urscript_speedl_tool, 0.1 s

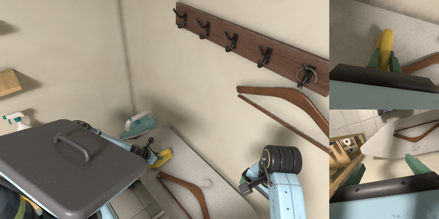R 271 668 327, 0 100 0, -60 0 80, 110. L -48 1100 813, 55 72 42, 60 1 -80, 25. Camera 2048, -1 67 74, 100 2 0

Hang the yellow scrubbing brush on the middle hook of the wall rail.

speedl(in_tool([0.000, 0.000, 0.000, 0.00, 0.00, 0.00]), a=5) # right
rq_move(0) # right
speedl(in_tool([0.089, -0.001, -0.108, 0.00, 0.00, 0.00]), a=5) # left
rq_move(255) # left
